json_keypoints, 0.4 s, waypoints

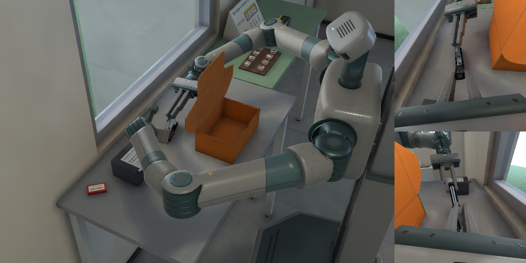R 662 -73 77, 20 93 -30, 95 -26 -19, 12. L 655 63 76, 4 -70 -71, -100 -5 0, 26. Base. Camera 146 1255 1236, 22 -72 -66, -95 -30 0
{"right": {"points": [637.4, -184.8, 112.4, 646.2, -68.5, 79.9, 676.9, -77.1, 73.8]}, "left": {"points": [650.9, 147.3, 161.6, 632.6, 62.1, 76.0, 678.3, 64.3, 76.2]}, "base": [0.0, 0.0, 0.000]}

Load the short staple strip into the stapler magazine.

{"right": {"points": [643.3, -210.5, 135.8, 653.0, -94.4, 103.1, 670.8, -105.8, 81.8]}, "left": {"points": [651.6, 146.2, 161.7, 635.4, 61.9, 75.4, 676.0, 63.8, 75.5]}, "base": [-0.1, 0.0, 0.000]}
